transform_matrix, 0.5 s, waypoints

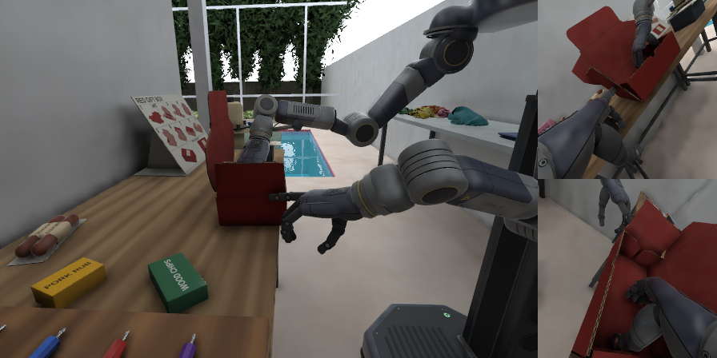R 598 -39 797, 1 -1 -100, 20 98 -1, 69, tips 15 4 124, 21 88 125, 4 89 125, -13 90 122, -27 90 109. L 481 210 796, 28 -15 -95, -83 45 -32, 78, tips 18 -19 125, 29 -150 89, 4 -74 126, -13 -75 122, -27 -77 109. Base. Camera 521 658 1064, 7 -95 -32, -100 -7 -1
right matrix: -0.980 0.196 0.013 0.598 0.196 0.980 -0.009 -0.039 -0.015 -0.006 -1.000 0.797; gripper: 0.069; thumb: 0.015 0.004 0.124; index: 0.021 0.088 0.125; middle: 0.004 0.089 0.125; ring: -0.013 0.090 0.122; little: -0.027 0.090 0.109
left matrix: -0.476 -0.833 0.283 0.481 -0.879 0.453 -0.146 0.210 -0.006 -0.318 -0.948 0.796; gripper: 0.078; thumb: 0.018 -0.019 0.125; index: 0.029 -0.150 0.089; middle: 0.004 -0.074 0.126; ring: -0.013 -0.075 0.122; little: -0.027 -0.077 0.109
base: 0.000 0.000 0.000

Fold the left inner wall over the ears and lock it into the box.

right matrix: -0.981 0.193 -0.008 0.594 0.193 0.980 -0.037 -0.040 0.001 -0.038 -0.999 0.787; gripper: 0.072; index: 0.021 0.089 0.125; middle: 0.004 0.095 0.127; ring: -0.013 0.089 0.122; little: -0.028 0.092 0.109
left matrix: -0.654 -0.720 0.233 0.494 -0.756 0.624 -0.198 0.214 -0.003 -0.306 -0.952 0.810; gripper: 0.072; index: 0.027 -0.137 0.104
